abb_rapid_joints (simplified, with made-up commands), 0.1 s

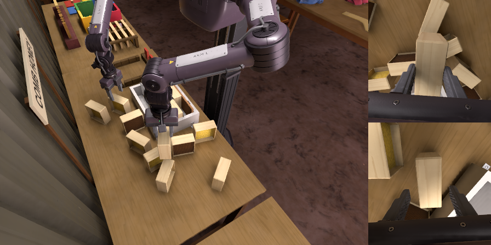R joints 74 26 -109 74 -61 -7 18, 502 -150 143, 0 0 -100, -86 -50 0, 65. L joints 88 53 -109 97 -69 -5 10, 470 276 250, 0 1 -100, 83 -55 0, 45. Torso joints 931. Base. Camera 683 703 908, -37 -51 -78, -82 58 1
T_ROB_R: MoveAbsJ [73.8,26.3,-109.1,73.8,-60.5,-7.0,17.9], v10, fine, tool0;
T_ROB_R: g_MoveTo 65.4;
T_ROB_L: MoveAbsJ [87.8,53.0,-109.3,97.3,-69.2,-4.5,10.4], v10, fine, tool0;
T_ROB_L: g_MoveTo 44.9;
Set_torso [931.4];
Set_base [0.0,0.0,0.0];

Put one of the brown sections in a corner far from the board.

T_ROB_R: MoveAbsJ [73.3,26.1,-109.3,73.1,-59.9,-7.0,17.2], v60, fine, tool0;
T_ROB_L: MoveAbsJ [86.3,48.6,-107.8,101.5,-70.3,-6.9,24.8], v300, fine, tool0;
T_ROB_L: g_MoveTo 35.1;
Set_torso [930.6];
Set_base [0.1,0.1,0.0];
